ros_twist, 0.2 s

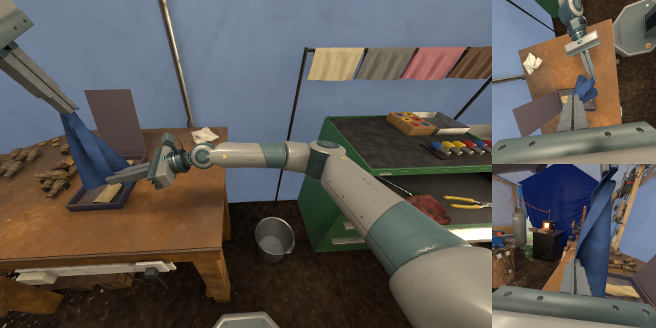R 479 347 243, -16 97 -16, 99 16 0, 2. L 509 365 439, 31 0 -95, -95 4 -31, 2. Base. Head -3 42. Camera 139 -2 591, 74 -4 -67, -5 -100 0

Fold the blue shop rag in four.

right_twist: {linear: {x: -0.001, y: -0.032, z: 0.003}, angular: {x: -0.14, y: -0.03, z: -0.05}}
right_gripper: {position: 0.000}
left_twist: {linear: {x: -0.002, y: -0.004, z: -0.008}, angular: {x: 0.15, y: 0.02, z: -0.43}}
left_gripper: {position: 0.001}
cmd_vel: {linear: {x: 0.000, y: 0.000}, angular: {z: 0.00}}
head: {pan: 0.00, tilt: 0.00}
